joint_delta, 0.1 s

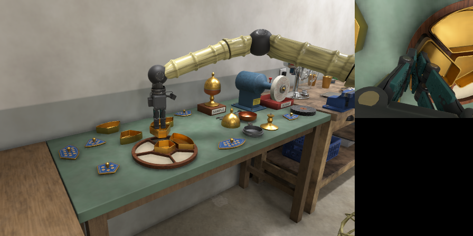R joints 108 18 55 65 119 73 3, 956 -123 82, 0 0 -100, -54 84 0, 5. Torso joints 580. Base. Camera 503 832 499, 34 -88 -34, -93 -36 -1

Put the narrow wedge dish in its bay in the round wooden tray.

R499501499501498497501496
